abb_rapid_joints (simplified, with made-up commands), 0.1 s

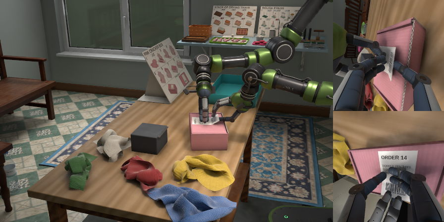R joints -11 26 60 59 -82 94, 562 25 869, -3 31 -95, 4 -95 -32, 4, tips 0 -13 145, 12 8 145, -12 9 145. L joints -25 -1 100 6 -86 17, 509 13 878, 77 -23 -60, -62 -3 -78, 15, tips 0 18 145, 12 -15 146, -12 -15 147. Torso joints 668. Base. Camera 618 1442 1466, 7 -93 -37, -100 -6 -2
T_ROB_R: MoveAbsJ [-11.2,26.1,60.2,58.9,-82.1,93.7], v10, fine, tool0;
T_ROB_R: g_MoveTo 4.3;
T_ROB_R: Set_thumb [0.0,-12.8,145.4];
T_ROB_R: Set_index [11.5,8.2,144.6];
T_ROB_R: Set_middle [-11.5,9.0,145.3];
T_ROB_L: MoveAbsJ [-24.9,-1.3,99.7,6.4,-85.5,17.0], v10, fine, tool0;
T_ROB_L: g_MoveTo 15.3;
T_ROB_L: Set_thumb [0.0,17.6,145.2];
T_ROB_L: Set_index [11.5,-14.7,146.5];
T_ROB_L: Set_middle [-11.5,-14.8,146.8];
Set_torso [668.3];
Set_base [0.0,0.0,0.0];

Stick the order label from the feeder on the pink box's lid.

T_ROB_R: MoveAbsJ [-11.3,26.1,60.0,58.8,-81.6,93.0], v150, fine, tool0;
T_ROB_R: g_MoveTo 32.2;
T_ROB_R: Set_thumb [0.0,-13.1,145.4];
T_ROB_R: Set_index [11.5,38.6,152.4];
T_ROB_R: Set_middle [-11.5,33.4,152.3];
T_ROB_L: MoveAbsJ [-25.4,-2.3,100.9,6.4,-86.0,17.5], v50, fine, tool0;
T_ROB_L: g_MoveTo 20.0;
T_ROB_L: Set_thumb [0.0,21.5,145.3];
T_ROB_L: Set_index [11.5,-14.4,146.5];
T_ROB_L: Set_middle [-11.5,-15.2,146.8];
Set_torso [667.2];
